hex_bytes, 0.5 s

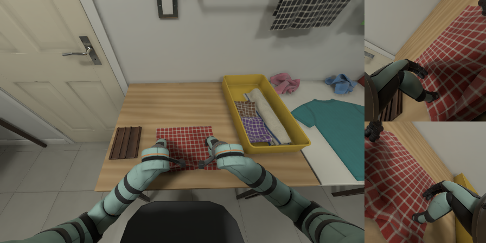R 116 537 240, 0 100 1, -7 -1 100, 48, tips 13 9 105, 18 70 105, 3 70 105. L -78 539 232, -1 100 1, 14 1 -99, 48, tips 13 -9 104, 18 -70 105, 3 -70 105. Base. Head 0 46. Camera 551, 0 80 59, 100 0 0

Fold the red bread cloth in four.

7F980281F81C8027FF90880B89C7E78007917F38007CA7F38058008057E47FD7FE89580C7628008018518007FF82C7FF800800800800800
